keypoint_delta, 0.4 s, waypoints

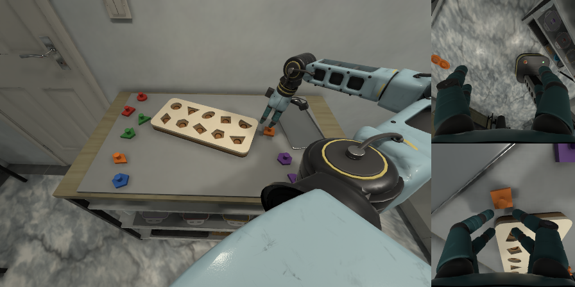R 206 463 496, -16 98 8, -45 0 -89, 29, tips 18 -22 131, 19 23 131, -19 23 131, -19 -22 131. L -533 300 -123, 0 100 0, 73 0 68, 112, tips 19 66 131, 19 -66 131, -19 -66 131, -19 66 131. Base. Head -43 51. Camera 546, 0 78 63, 100 0 0

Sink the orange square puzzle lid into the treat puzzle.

R501536501503500504499500496t500501500i500500500m500499500r500500500 L500500500500500500500500500 B500500500
